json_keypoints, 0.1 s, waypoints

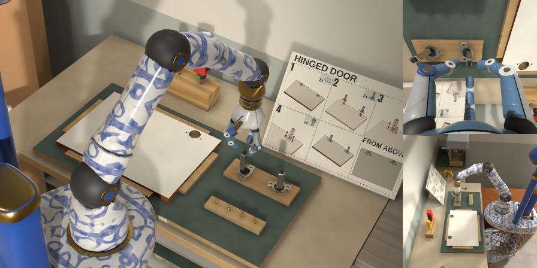R 532 -77 134, -1 0 -100, 36 93 0, 35, tips 0 -29 146, 21 12 146, -21 12 146. Base. Camera -597 -817 1411, 57 46 -68, 65 -76 4
{"arm": {"points": [532.4, -77.1, 254.4, 521.8, -102.4, 134.4, 541.7, -51.0, 134.4], "thumb": [0.0, -28.6, 146.0], "index": [20.8, 12.0, 145.8], "middle": [-20.8, 12.0, 145.8]}, "base": [0.0, 0.0, 0.000]}

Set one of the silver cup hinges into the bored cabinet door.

{"arm": {"points": [531.6, -77.3, 253.8, 520.7, -104.5, 133.7, 542.1, -49.1, 133.9], "thumb": [0.0, -27.2, 146.1], "index": [24.2, 14.1, 147.0], "middle": [-24.2, 14.1, 147.0]}, "base": [-0.2, 0.3, 0.000]}
